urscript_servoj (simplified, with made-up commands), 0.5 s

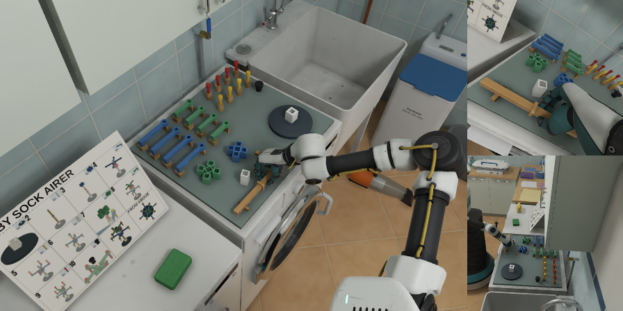R joints -17 113 114 78 -22 48, 516 -400 889, 0 17 -99, 100 0 0, 12, tips 15 34 124, 24 61 125, 6 60 125, -10 40 64, -21 39 57. Torso joints 232. Base. Camera 161 206 1901, 38 -48 -79, -78 -62 0
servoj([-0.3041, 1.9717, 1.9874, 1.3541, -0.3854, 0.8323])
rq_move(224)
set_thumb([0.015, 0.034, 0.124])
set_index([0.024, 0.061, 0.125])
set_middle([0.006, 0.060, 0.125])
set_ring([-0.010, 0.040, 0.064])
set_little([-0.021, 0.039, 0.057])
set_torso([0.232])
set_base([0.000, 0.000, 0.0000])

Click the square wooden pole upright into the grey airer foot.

servoj([-0.2024, 1.9872, 1.9976, 1.4972, -0.4592, 0.7328])
rq_move(255)
set_thumb([0.016, 0.044, 0.121])
set_index([0.023, 0.056, 0.124])
set_middle([0.006, 0.054, 0.123])
set_ring([-0.010, 0.040, 0.059])
set_little([-0.021, 0.039, 0.054])
